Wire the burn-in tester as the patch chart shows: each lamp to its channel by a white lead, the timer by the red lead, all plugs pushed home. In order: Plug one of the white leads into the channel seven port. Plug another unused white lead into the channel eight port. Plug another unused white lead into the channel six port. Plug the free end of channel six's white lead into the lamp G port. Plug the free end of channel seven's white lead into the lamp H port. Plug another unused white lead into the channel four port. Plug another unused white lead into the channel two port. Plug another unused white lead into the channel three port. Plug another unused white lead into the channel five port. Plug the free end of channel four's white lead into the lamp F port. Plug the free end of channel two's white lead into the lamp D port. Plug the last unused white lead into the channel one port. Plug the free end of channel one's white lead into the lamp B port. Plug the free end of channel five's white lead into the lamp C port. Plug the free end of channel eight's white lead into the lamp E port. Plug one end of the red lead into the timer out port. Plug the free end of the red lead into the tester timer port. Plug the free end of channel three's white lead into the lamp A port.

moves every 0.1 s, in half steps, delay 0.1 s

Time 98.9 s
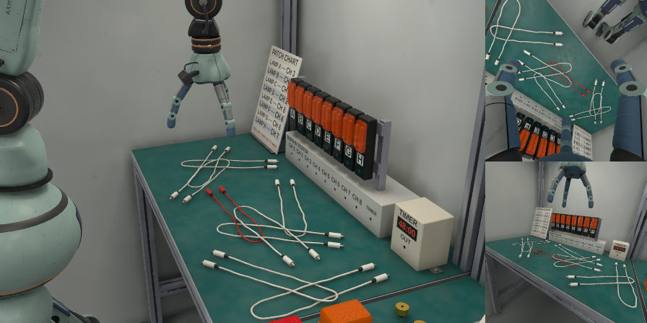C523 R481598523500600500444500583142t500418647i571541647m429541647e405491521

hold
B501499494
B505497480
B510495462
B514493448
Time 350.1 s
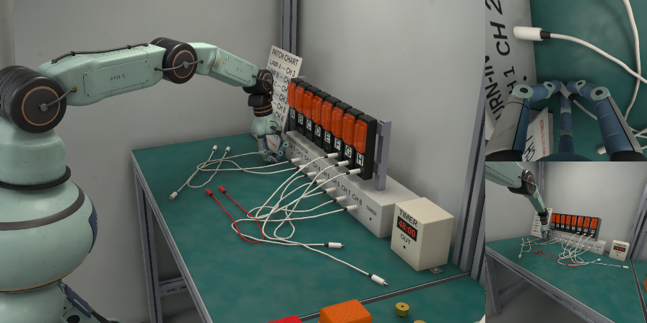C523 R522670639518598498402518512010t500484645i509503646m487506646e455576581

R498414477505494503500t500507497i484495491m516492491
R498416466508492503500i483495490m517492490
R497432460512490500500t500508496i482495489m518491489
R497444456514488497500i481494488m519491488
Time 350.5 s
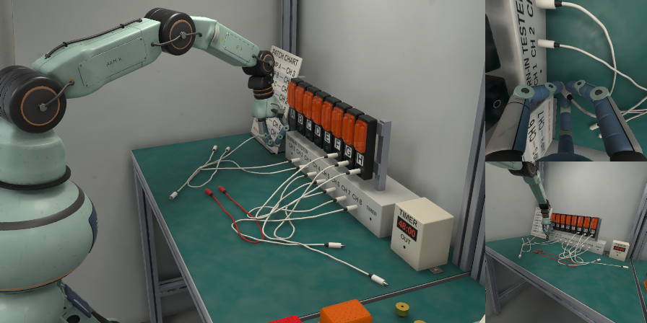C523 R521652634517599504402516508009t500485644i509503645m488506646e455550574

R497452451516488493500t500509495i480494487m520490487
R498460447518488490500t500510495i479494487m521490487
R498466442517490487500t500511495i478493486m522489486
R499474441517492480500t500511495i477493485m523489485
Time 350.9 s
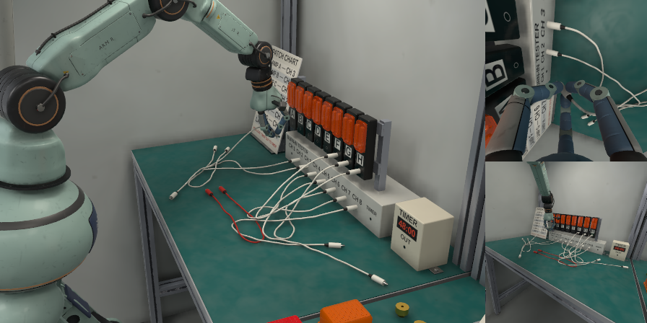C523 R521643625521596516402521502008t500486644i508503645m488506646e453535566

R502480444518492476500t500511494i476493484m524488484
R502486447518494471500t500512493i475492483m526488482
R504494453518498464500i474492482
R506498452517498458500t500513493i473492481m527487480
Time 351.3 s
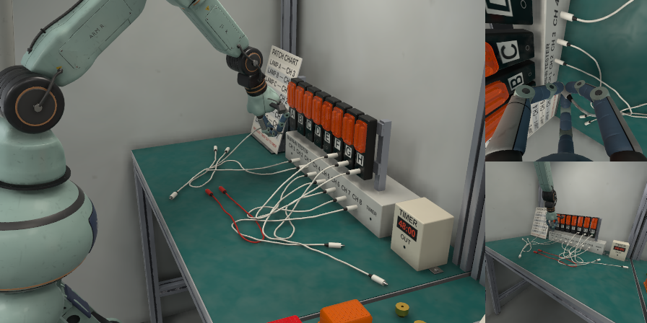C523 R522638612539586532409541501007t500487643i508503645m488506646e449520554

R511500448517498454500i472491480m528486479
R524506439513498449500t500513493i471491479m529486478
R536516438507500448500t500514492i470491478m530485477
R552524455505500451500i470490477m531485476
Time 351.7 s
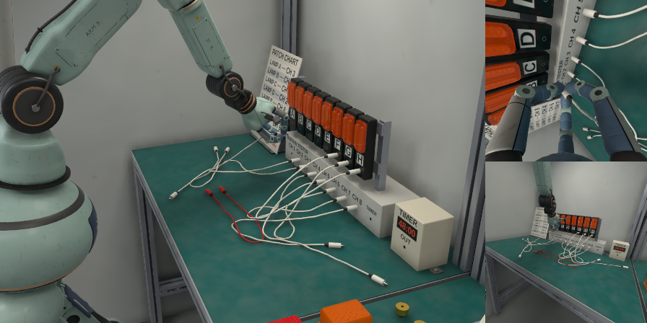C523 R526638600565564541428569505007t500488643i508503645m488506646e452522551

R558528475503500462500t500515492i469490476m532484475
R545522493501502475500i468490475m533484474
R525510501
R510504504
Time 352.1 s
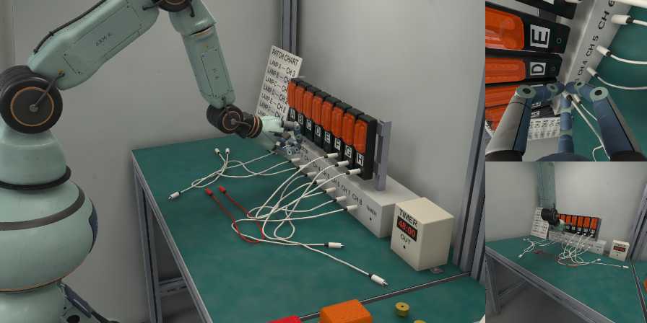C523 R537642596578546542446584507006t500488643i508503645m488507646e460532552

R503500502501500498500
hold
hold
R500502500
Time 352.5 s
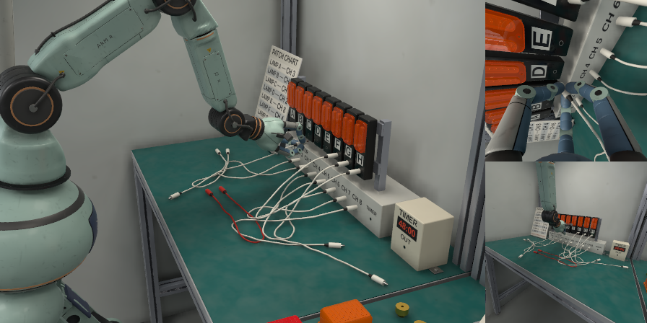C523 R537642596579545542447585508006t500488643i508503645m488507646e460532552

hold
Rt500513492i467491474m532484474
hold
hold
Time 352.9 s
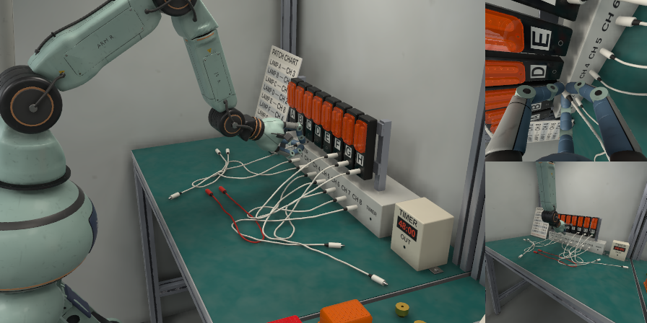C523 R537642596579545542447585508006t500488643i507503645m488507646e460533552

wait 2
R502500501499500502500t500512493m533485474
R510498499497500508500
R517496499497500512500
R521494501495498516500
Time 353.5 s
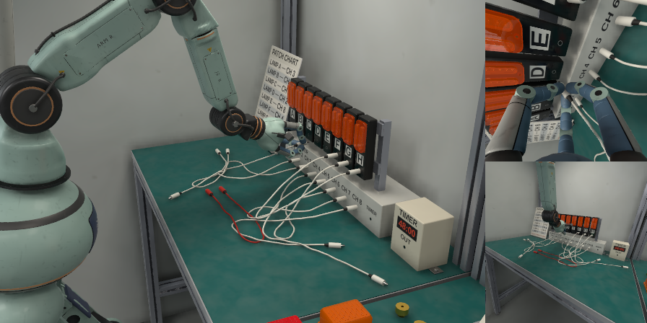C523 R539642596577549541444583507006t500488643i507504645m488507646e460531551

R522492502493498515500
R518494502496500510500t500511494i466491473
R509498501
R503500502
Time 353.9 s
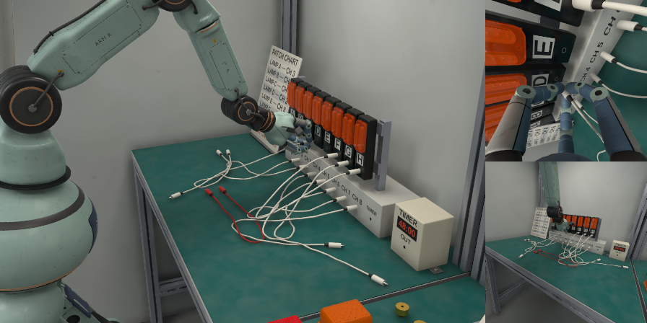C523 R543642596573556540438578504006t500488643i507504645m488507646e459530550

hold
hold
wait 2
Rt500510495i466492473m533485473
hold
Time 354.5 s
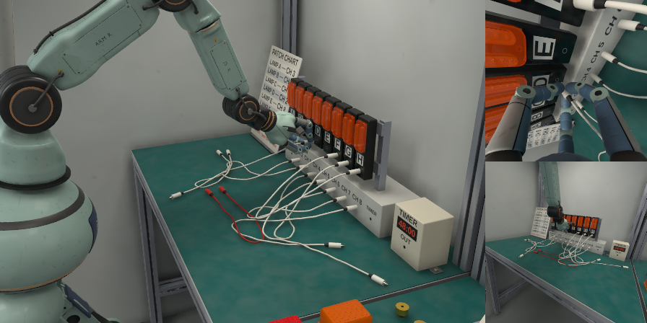C523 R543642597573556540438578504006t500488643i507504645m488507646e460530550

R503500499
R506500501
R508500503
R508500503500500496500t500510495i466493473
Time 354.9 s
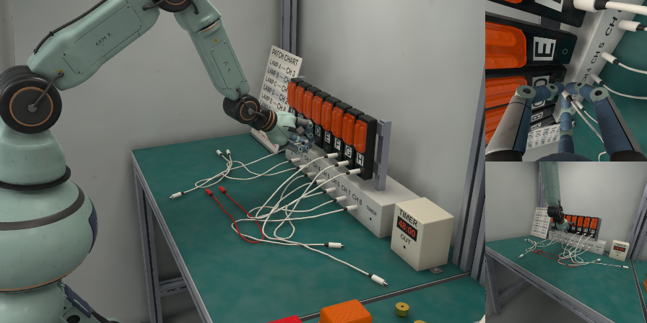C523 R544642597572556540437578504007t500488643i507504645m488507646e460530550

R511500502501500494500m534484472
R513500506i466493474m534485473
R516498505501500498500t500509495i467493475
R517500506
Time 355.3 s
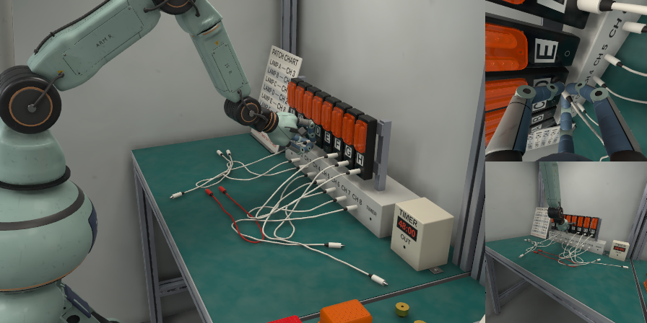C523 R545642597574554540439579504007t500489643i506505645m488508646e461532550

R519500507501500498500t500508496
R521500508i467490473
Ri468489474
Ri472488476m534478466
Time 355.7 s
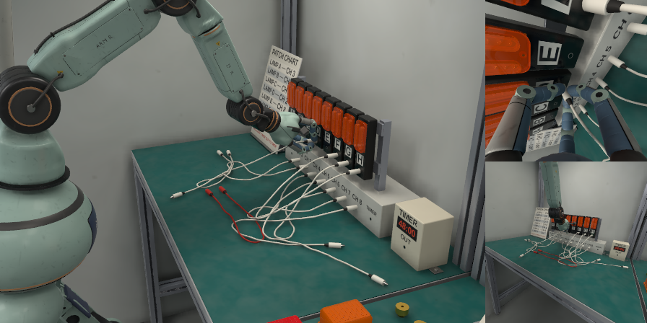C523 R547641597574553541440580505006t500490642i502509643m494512645e461533550

Rt500508497i473487478m528478474
Rt500512494i478479478m525477477
R512502507501498498500t499513493
R513502506501498494500t499513494
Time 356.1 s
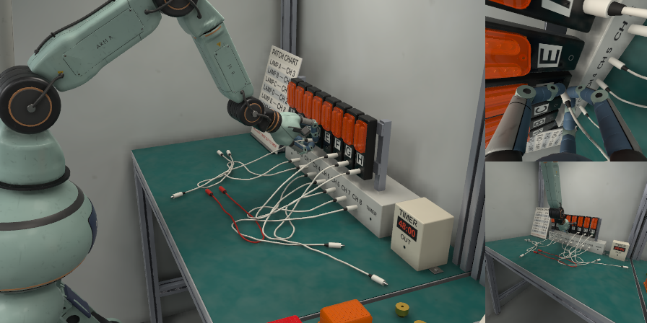C523 R547642597574553541440580505004t500490642i503507643m494511645e461533550

R515504507504496490500t499512494i476482478m525478476
R518504509503498492500t499512494i476483478
R520502510t500516491i476483479m524479478
R516498512i477490482m518480482
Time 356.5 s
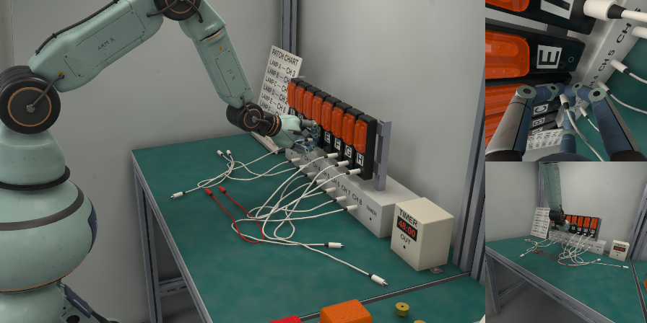C523 R548642597576548543444583505000t500491642i502499641m501509641e463535550

R518496513t500515491
R521496515t500495505i508506506m493494505
R523496517
R521498515t500489506m494491504
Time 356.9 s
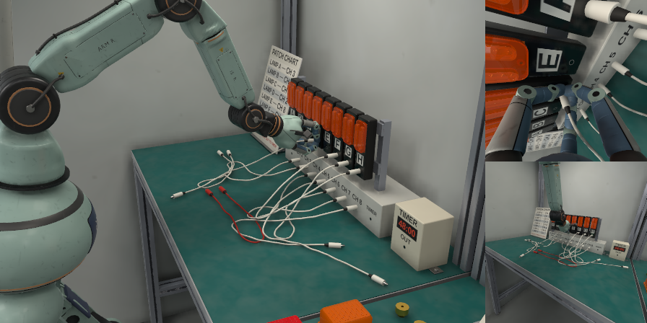C523 R549642597576549542444583505000t500493641i503503643m498513645e463535550

Rt500495503i496496498m504487495
Rt500503499i485488489m518480484
Rt500512493i475483478m528475472
Rt500513493i475482478m527475472
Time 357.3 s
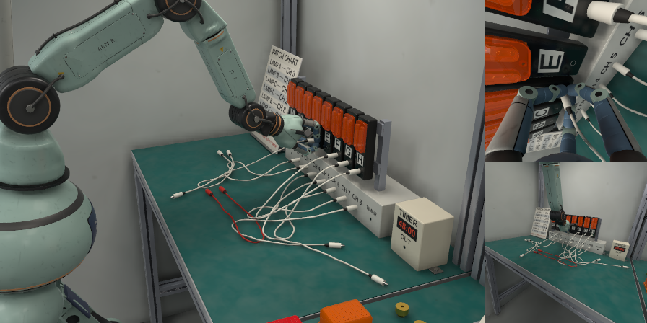C523 R549642597576549542444583505000t500494640i503505643m496511646e463536550

R510498511
R504498509i476483479m526476474
R502498508
R499498509
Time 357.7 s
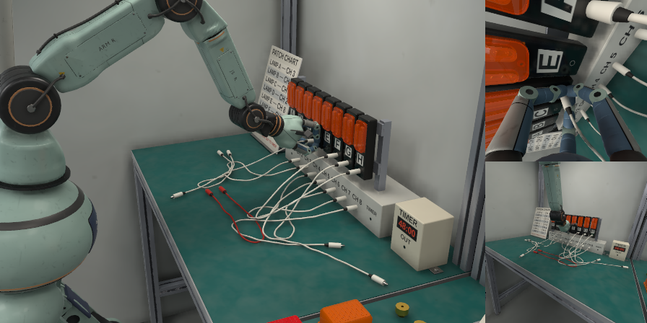C523 R549642597576549542444583505000t500494640i503504643m496510646e463535550

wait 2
Ri477485479m527479474
R500498507500498500500t500506497i486490488m518485484
Rt500494503i503500499m501495496
Rt500486506i514507503m489502500
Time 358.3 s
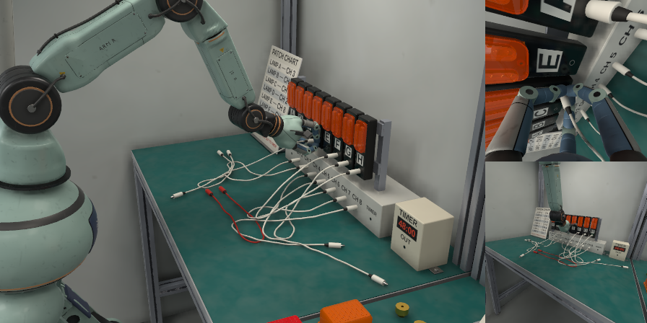C523 R549642597577548543444583506000t500494641i503503643m496511646e463535550

Rt500484507i515507504m488503501
R502496508t500482507m488502501
Rt500481507m491500501
Rt500480507i502501500m496497500
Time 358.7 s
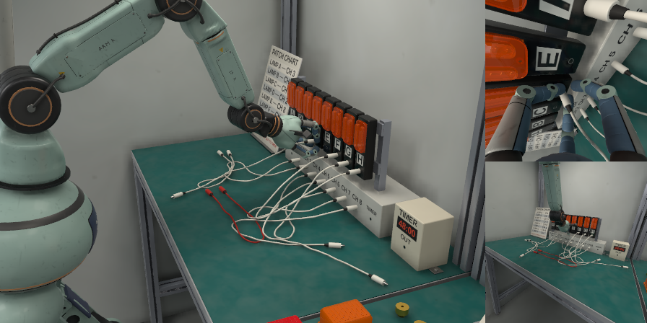C523 R548642597576549543444583505018t500489642i517510647m484513646e463535550

R505496508t500479508
R491490511502498497500t500477508m501498500
R483488513t500476508
R489492510499500497500t500478506m501500500
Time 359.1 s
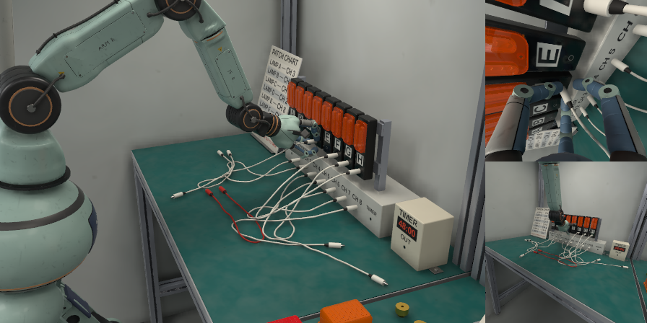C523 R546641598576548543445583506025t500481645i518510646m481510647e462534551

Rt500497503i496498500m504498500
Rt500505500m504498500
Rt500507499i496498500m504498500
Rt500507499i496498500m505498500
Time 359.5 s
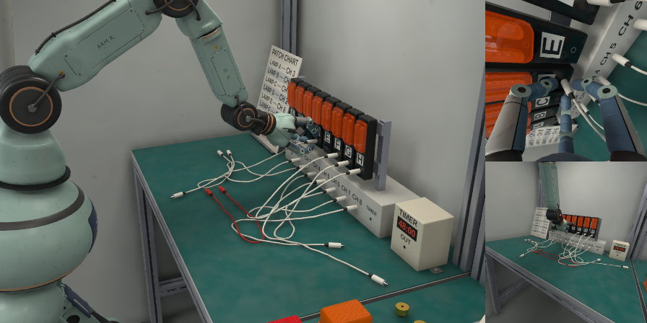C523 R545641599577547543446584506023t500478648i516509647m484509647e461533551

Rt500506500i501500500m504498500
Rt500505500i501500500m504497500
Rt500505500m505497500
Rt500506500
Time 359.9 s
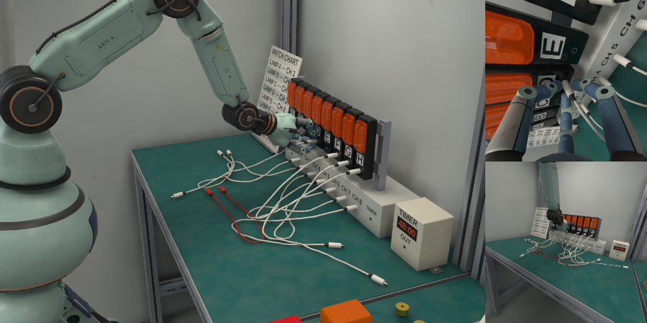C523 R545641599577547543446584505014t500486647i516509647m489506647e461533551

Rt500505500m505497500
Rt500502499i497498499m502498499
Rt500511493i484491491m515491490
Rt500520487i473484482m526485479
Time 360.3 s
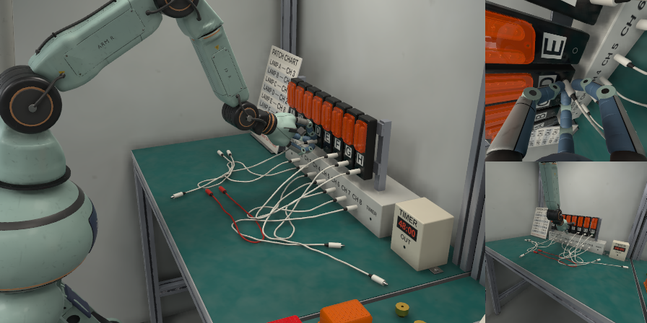C523 R545641599577547543446584505010t500489647i516509647m491505648e461533551

Rt500525483i468482475m531483472
Rt500518489i475486483m523488482
Rt500517490i475487483m522489483
Rt500519488i472485480m525488480
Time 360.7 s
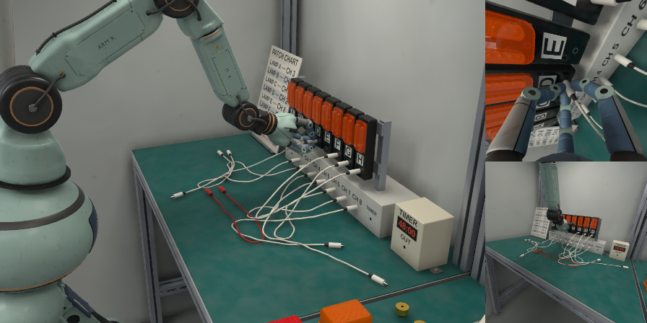C523 R545641599577547543446584505005t500492645i515507646m493503646e461533551

Rt500521486i469484477m528487477
Rt500522485i468483475m529486475
R500498500500496500500
R503498499500494500500
R504498500
R508498503t500516491i474486483m523490483
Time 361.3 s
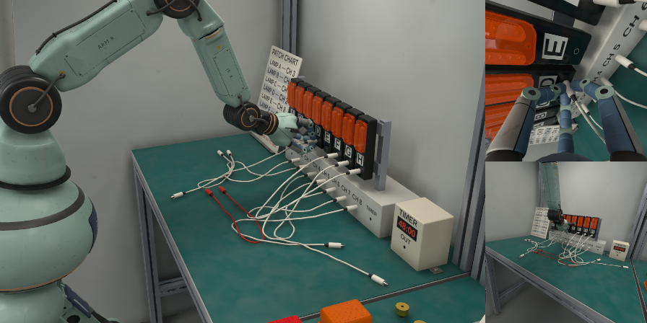C523 R545640599576547545446584504005t500492645i514508646m493503646e462534551

R511498505t500516490i473486481m524490481
R515498507t500518488i471483478m527488478
R517500506t500520486i469481475m530486474
R516500505t500520487
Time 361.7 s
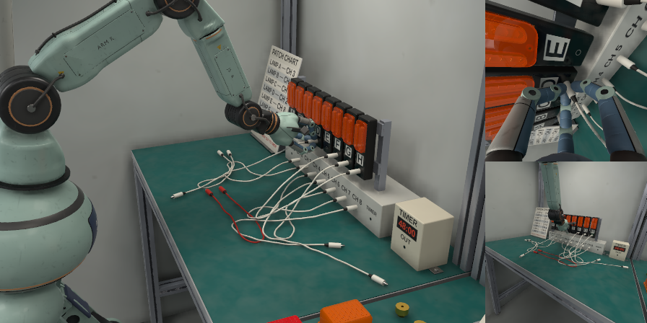C523 R547640600576547545445584504005t500493644i513510646m493503645e462534551

Ri470480476m530487475
R513500506
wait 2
R505500503
R497500501
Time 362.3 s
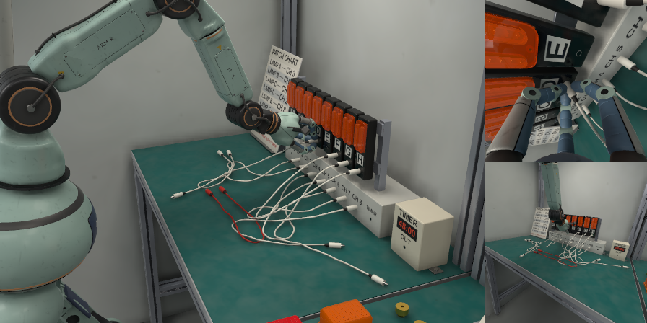C523 R547640600576547545445584504004t500493644i513510646m493503645e462534551

R494500499t500519488m531488475
R492500497
Rt500515491i475484482m526493482
R494500499i474484481
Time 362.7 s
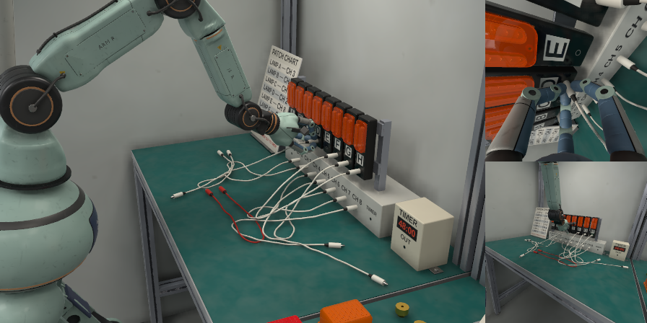C523 R546640599576547545446584504005t500492645i514508646m494503645e462534551

Rt500518489i471482477m529491479
Rt500520487i468481474m531490475
Rt500515491i474485482m525492483
Rt500505497i491494495m509497495
Rt500499500i501501500m499501500
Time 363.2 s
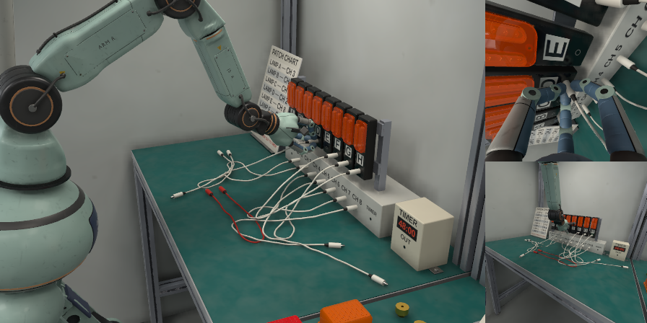C523 R546640599576547545446584504005t500492645i514508646m494503645e462534551

Rt500497500i503502500m497502500
Rt500495500i504502500m496503500
Rt500488500i507504499m489508500
Rt500489501i506504500
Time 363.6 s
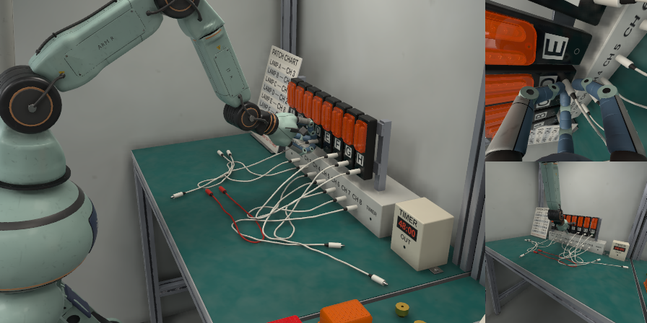C523 R545640599576547545446584504014t500488645i518510646m490505646e462533551

Rt500493501i501501500
R496498500t500497501i497499500m497502501
R478490493500498504500
R456484487501500510500t500498501i498499500
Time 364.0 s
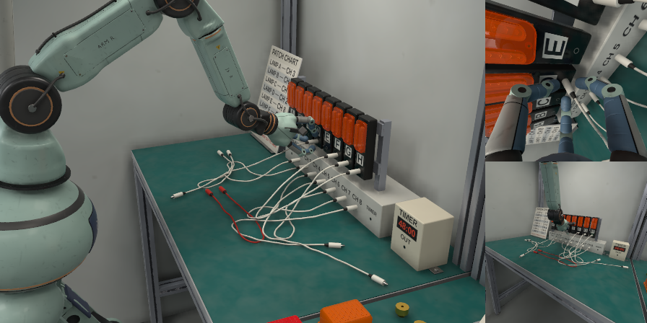C523 R544640599576547545445584504028t500479646i520512646m481511646e461532550

R441474489518514523500
R437468496538528538500
R444470503550540548500
R456478510556548554500t500501500
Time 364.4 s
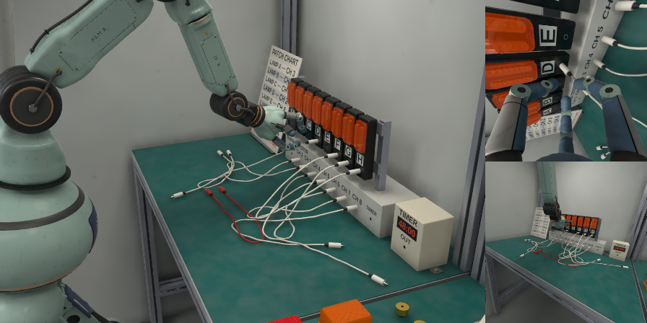C523 R532634597571554545432568526028t500478647i519511646m481511647e453521548

R463482517556550554500t500506498i494497498m507496497
R467484522556552554500t500502500i498499500m502499500
R468488525554554553500t500506498i493496497m508495497
R470490526554556553500t500499501i502501501m498501501
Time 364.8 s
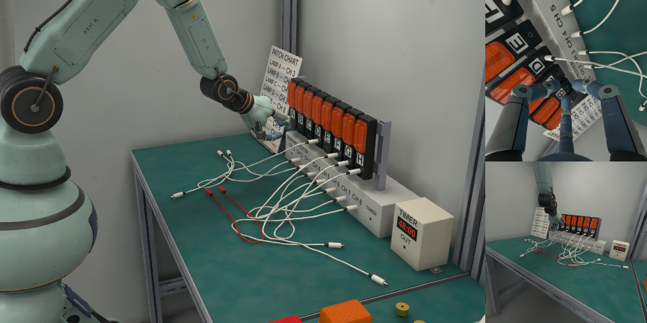C523 R524631601564563543433519572021t500481646i516510646m484509646e447515549

R470490529553558554500i502501501
R472494530549558554500
R472496534544560554500
R472498537543562555500
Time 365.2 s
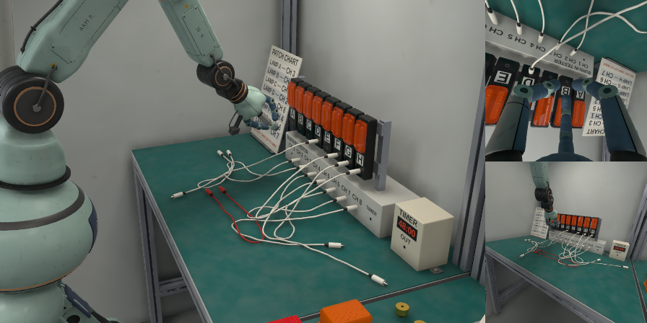C523 R517629607556571542474467591023t500481647i517510646m483510646e442512550

R474500538538564557500
R475500536531562557500
R479500529520544543500
R488500519510526522500
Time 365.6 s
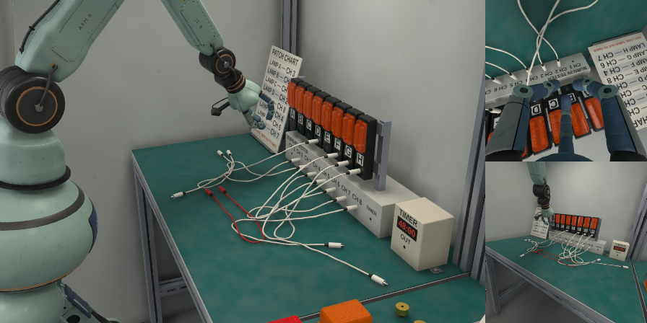C523 R511630614543582538532446578024t500480647i517510646m483510646e441512552

R494500513503518514500
R494502513501518513500
R494502513503518514500
R493502512506518513500
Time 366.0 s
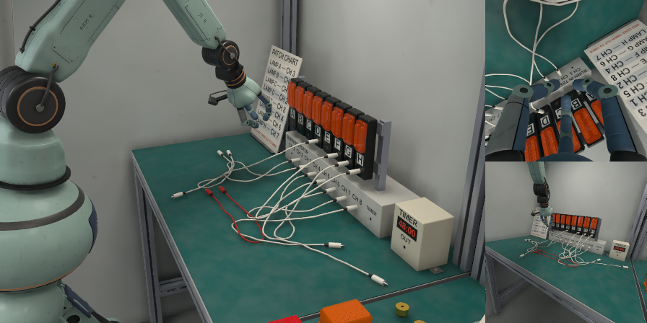C523 R510630617539585535549449570024t500480647i517510646m483510646e441513554

R494500510506516513500
R492502509505516515500
R487506520508532524500
R480508535515558536500
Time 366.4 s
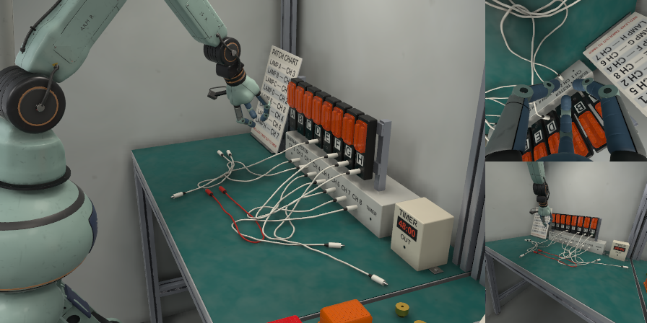C523 R508631619534588534564452560024t500480647i517510646m483510646e441514556

R474512545516574543500
R471516550516580546500
R470520552516580543500
R470524552512582541500
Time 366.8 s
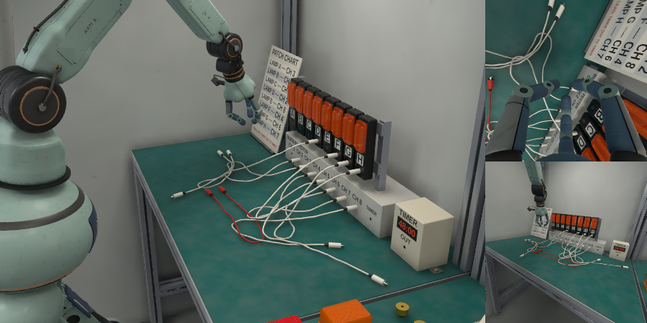C523 R502634629522593529596474510024t500480647i517510646m483510646e442520563

R472528553508582540500
R473532554506584539500
R473538554506584536500
R473544554504586535500
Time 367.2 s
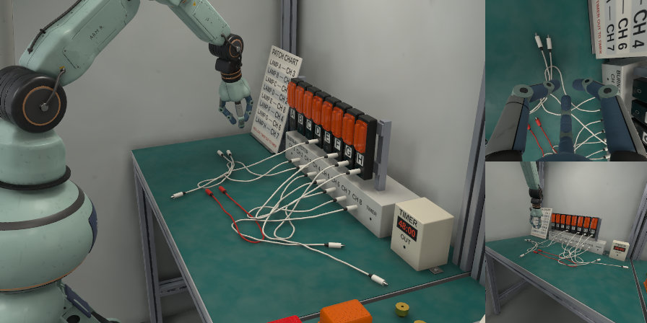C523 R495640640510597524586503450024t500480647i517510646m483510646e444530572

R474550552501584532500
R476558549498582529500
R480564539496572526500
R487564528496556521500
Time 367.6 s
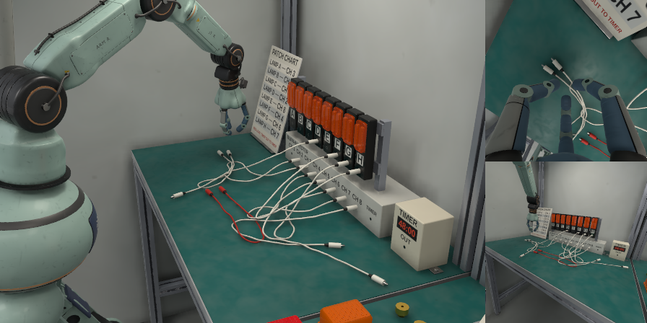C523 R489652651501598519539517409024t500480647i517510646m483510646e445545581

R493552515497534512500
R497532505500514504500
R499514502
R500504500500500500500
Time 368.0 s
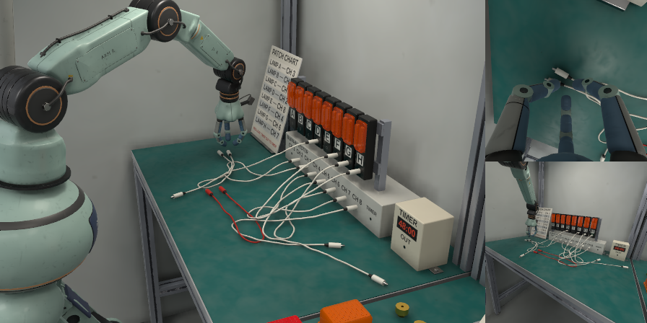C523 R488662654497598517516518403024t500480647i517510646m483510646e447552583

hold
hold
R500510507500496500500
R500520514500494500500
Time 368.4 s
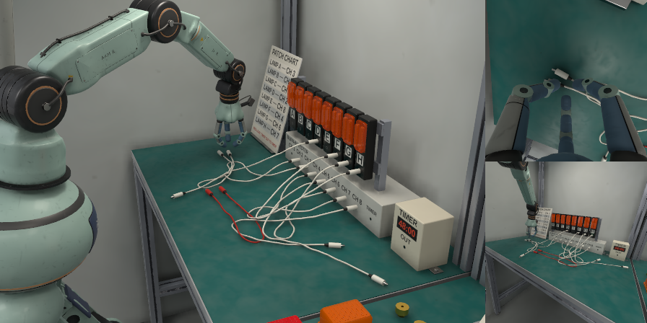C523 R488662654497598517517517403024t500480647i517510646m483510646e447554584

R501524517500494500500
R500522514501494498500
R499518509501496498500
R500516504
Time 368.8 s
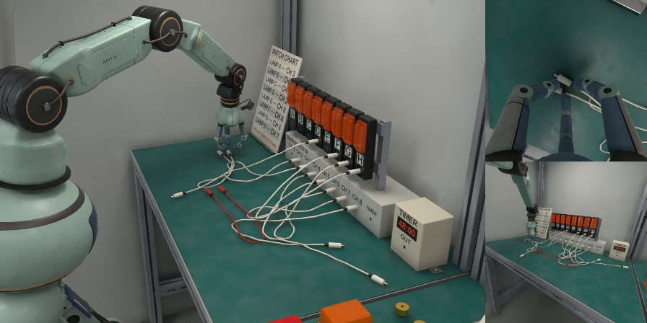C523 R488667657496598517521517404024t500480647i517510646m483510646e447560586

R500510500
hold
R500500500
hold
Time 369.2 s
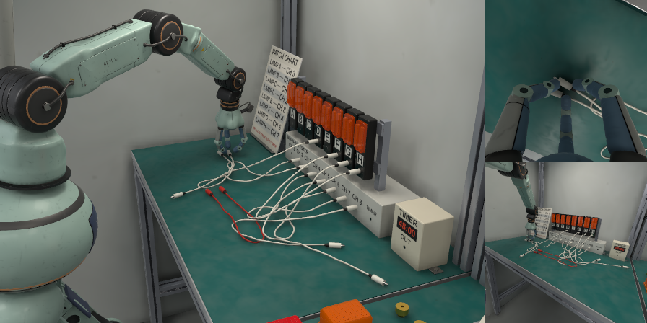C523 R488669657496598517522518404024t500480647i517510646m483510646e447561586

hold
R498502503485500498500
R500506504471500494500
R500510504477500495500
R499510502
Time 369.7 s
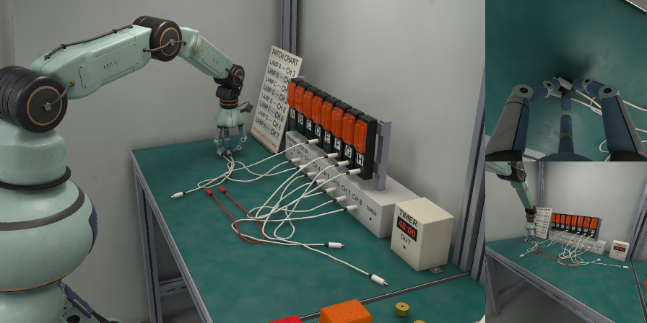C523 R488670658499600505522505403024t500480647i517510646m483510646e445569590

R501506498
hold
R501506503
R499506506
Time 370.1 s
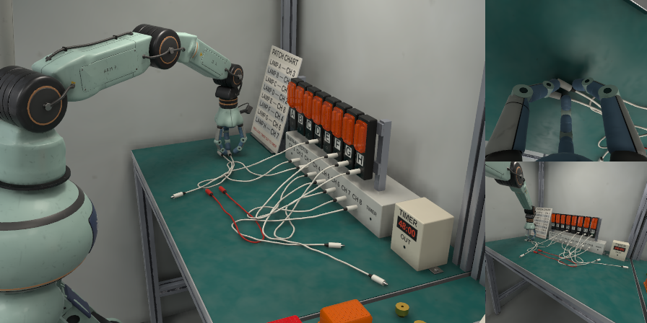C523 R488670658499600503522504403024t500480647i517510646m483510646e444570590

R499508506504500500500
R499510506509500501500
R499510502517500503500t500497501
R499510497520500506500
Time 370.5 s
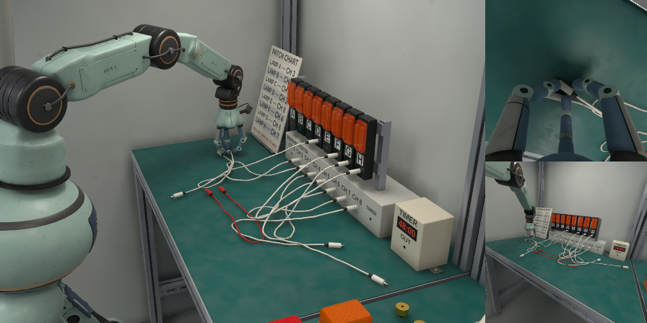C523 R487671659498600508522509403023t500482646i517510646m483510646e445568589

R500508496514500504500
Rt500497501
hold
Rt500498501
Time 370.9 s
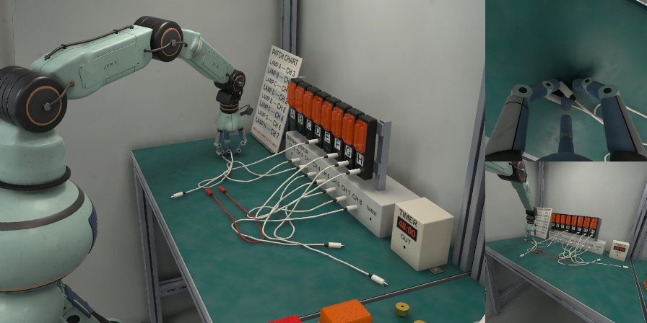C523 R487672659496599517522517404024t500480646i517510646m483510646e447565587

Ri496498500m503498500
Rt500499500
Ri496498500m504498500
Ri496497500m504498500
